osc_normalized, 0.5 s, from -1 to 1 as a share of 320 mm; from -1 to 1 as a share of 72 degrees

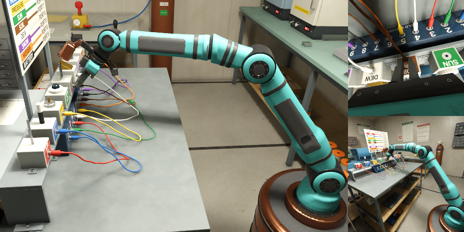R 1091 -201 977, 62 2 -78, -3 100 0, 13. Base. Camera 842 980 1521, -10 -86 -51, -99 9 4

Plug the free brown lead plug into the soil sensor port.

[0.008, 0.001, -0.002, -0.002, -0.002, 0.002, 1.00, -0.001, 0.000, 0.000]
